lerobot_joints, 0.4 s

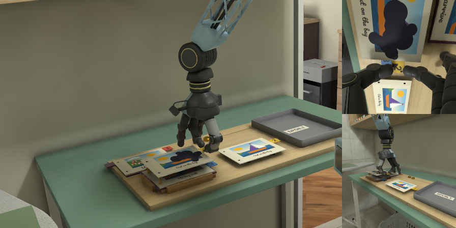R joints -53 34 -4 107 4 39 25, 474 484 75, 0 0 -100, 93 36 0, 19, tips 0 -24 159, 30 95 176, 0 18 161, -30 95 176. Torso joints 475. Camera -702 654 574, 95 -6 -31, -10 -99 -9
{"j1.pos": -53.0, "j2.pos": 34.2, "j3.pos": -4.5, "j4.pos": 107.2, "j5.pos": 3.8, "j6.pos": 39.0, "j7.pos": 25.3, "grip.pos": 12, "thumb_x.pos": 0.0, "thumb_y.pos": -23.9, "thumb_z.pos": 158.9, "index_x.pos": 30.3, "index_y.pos": 95.1, "index_z.pos": 176.1, "middle_x.pos": 0.0, "middle_y.pos": 17.9, "middle_z.pos": 160.6, "ring_x.pos": -30.3, "ring_y.pos": 94.7, "ring_z.pos": 176.1, "t1.pos": 475.4}

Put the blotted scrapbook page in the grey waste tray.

{"j1.pos": -52.7, "j2.pos": 33.9, "j3.pos": -4.8, "j4.pos": 107.6, "j5.pos": 4.1, "j6.pos": 39.0, "j7.pos": 25.9, "grip.pos": 2, "thumb_x.pos": 0.0, "thumb_y.pos": -6.8, "thumb_z.pos": 148.6, "index_x.pos": 30.3, "index_y.pos": 94.6, "index_z.pos": 176.3, "middle_x.pos": 0.0, "middle_y.pos": -7.8, "middle_z.pos": 143.8, "ring_x.pos": -30.3, "ring_y.pos": 94.2, "ring_z.pos": 176.3, "t1.pos": 475.4}
